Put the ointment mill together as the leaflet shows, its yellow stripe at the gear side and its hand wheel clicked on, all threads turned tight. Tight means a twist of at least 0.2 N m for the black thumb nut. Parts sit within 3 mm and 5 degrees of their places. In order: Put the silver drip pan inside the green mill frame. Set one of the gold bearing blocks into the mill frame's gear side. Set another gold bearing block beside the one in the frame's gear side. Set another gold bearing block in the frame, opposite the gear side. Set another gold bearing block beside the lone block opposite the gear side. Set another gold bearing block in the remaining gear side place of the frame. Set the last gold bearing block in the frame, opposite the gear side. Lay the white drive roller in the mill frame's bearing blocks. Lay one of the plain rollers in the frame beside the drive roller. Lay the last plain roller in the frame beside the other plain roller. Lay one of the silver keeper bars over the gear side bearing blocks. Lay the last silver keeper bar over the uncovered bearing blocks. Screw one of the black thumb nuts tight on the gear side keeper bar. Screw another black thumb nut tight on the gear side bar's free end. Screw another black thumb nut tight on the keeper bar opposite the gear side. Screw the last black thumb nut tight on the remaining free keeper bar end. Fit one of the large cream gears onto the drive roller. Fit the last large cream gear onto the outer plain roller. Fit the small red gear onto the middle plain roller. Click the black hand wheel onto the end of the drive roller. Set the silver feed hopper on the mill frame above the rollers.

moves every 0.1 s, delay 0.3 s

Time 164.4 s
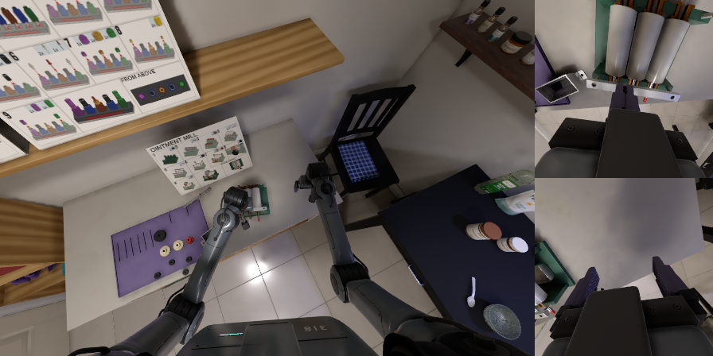C569 R547712316500600500600500505094e560653226 L473708289500600500599500512005e440655205

hold
L500504500
L500508500
L501509500
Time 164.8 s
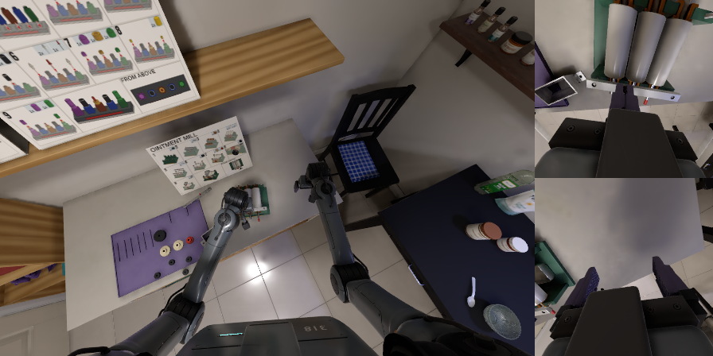C569 R547712316500600500600500505094e560653226 L473710290500600500599500512005e440655205

L501508500500500500513
L500505500
hold
hold
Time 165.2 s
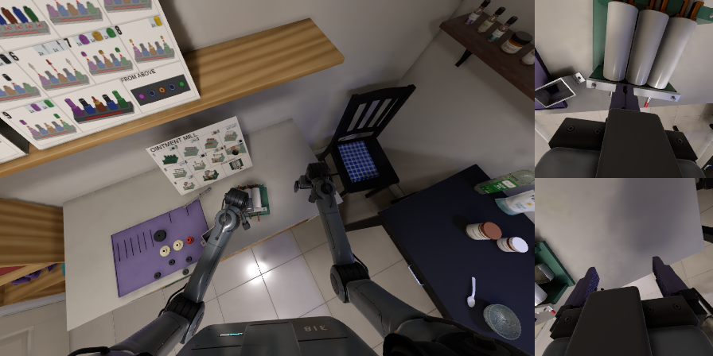C569 R547712316500600500600500505094e560653226 L473713290500600500599500512005e440655205

hold
hold
hold
hold
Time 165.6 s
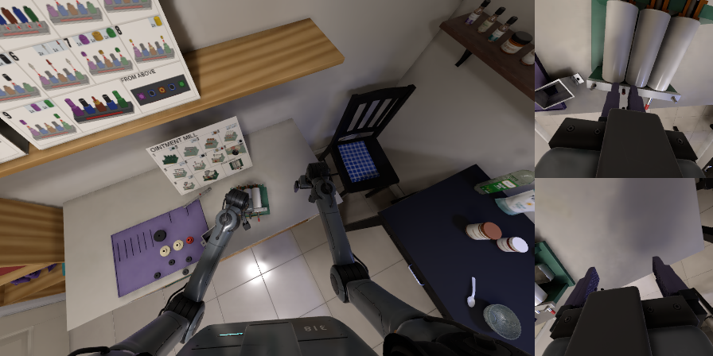C569 R547712316500600500600500505094e560653226 L473714290500600500599500512018e440655205

L500493500
L498486501500499500500
L491483504499497500500
L482485508498495500504
L469491514496492501500
L457497519495489501500
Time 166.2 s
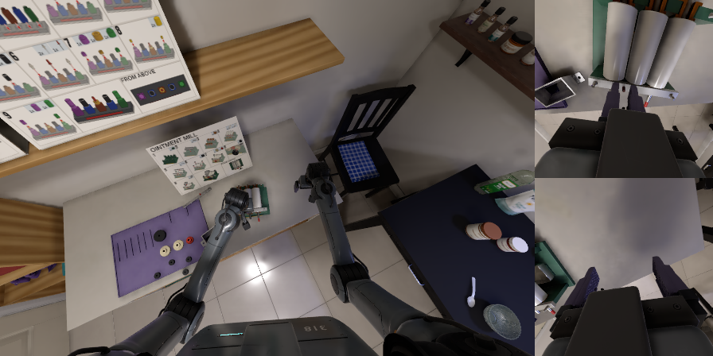C569 R547712316500600500600500505094e560653226 L473711290500600500599500513018e440655205

L451499522494487500500
L450499522494487500500
L450499522494486501500
L449499523494486501500
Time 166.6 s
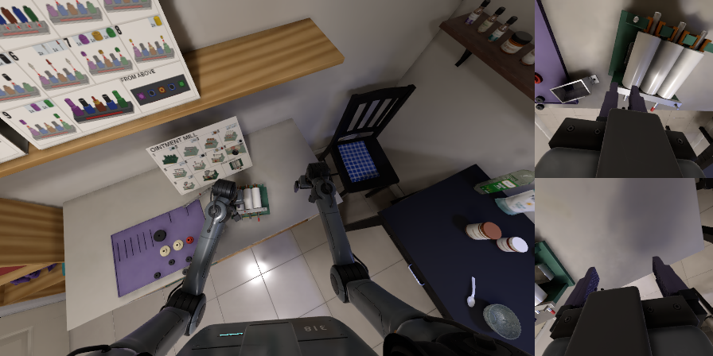C569 R547712316500600500600500505094e559653226 L460707296500600495597502525022e441654210

L449499523494486500500
L450501522494487499500
L453510521495488499500
L457521520495488499500
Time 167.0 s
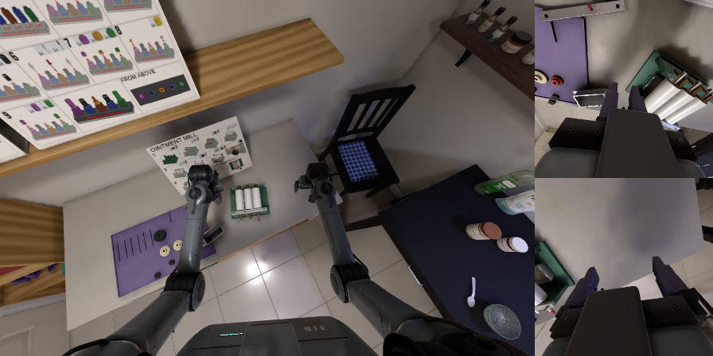C569 R547712316500600500600500505094e560653226 L438707306502599485590505544022e439652223

L464531516496490499500
L473535513497493500500
L485530507499496500500
L494520503
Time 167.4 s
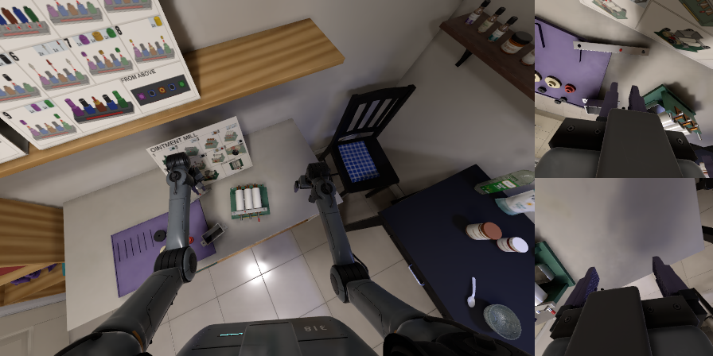C569 R547712316500600500600500505094e560653226 L417711315508597477580508560022e432646240

L498511500
L500503500500500501500
L500500500
hold
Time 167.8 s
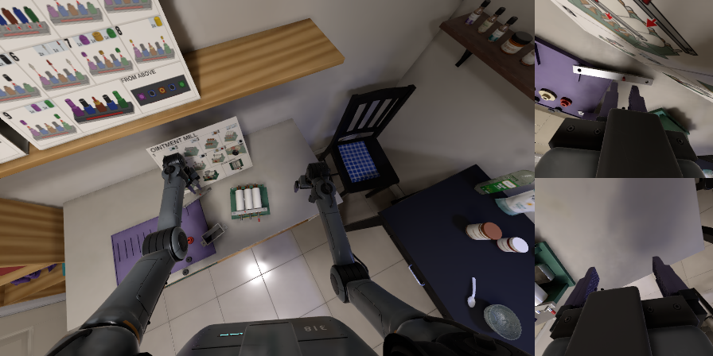C569 R547712316500600500600500505094e560653226 L409723319510596475575509565022e427638251

hold
hold
hold
hold
hold
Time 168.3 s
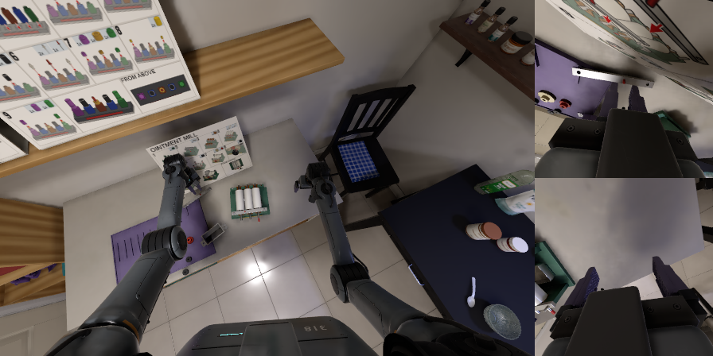C569 R547712316500600500600500505094e560653226 L409724319510596475575510565022e427638252

L501507498
L502513497
L502515496
L502514497501500500500
L501513497
L501510497
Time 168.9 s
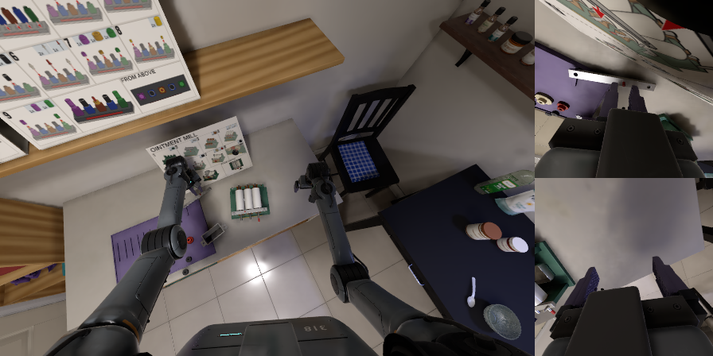C569 R547712316500600500600500505094e560653226 L410728318510596475575510565022e427638252

L501505499
hold
hold
L500500500500500500478
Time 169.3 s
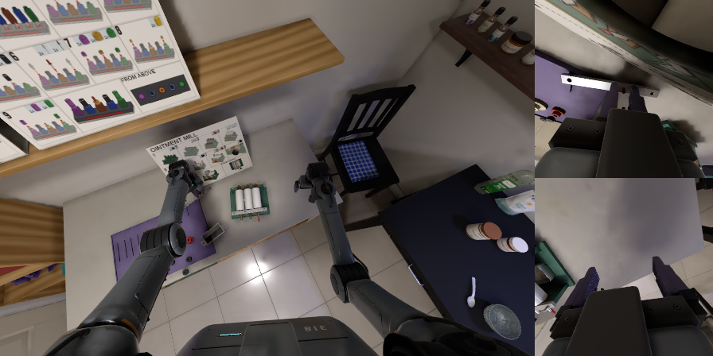C569 R547712316500600500600500505094e560653226 L410733316510596475575509565022e427637253

hold
hold
hold
hold
hold
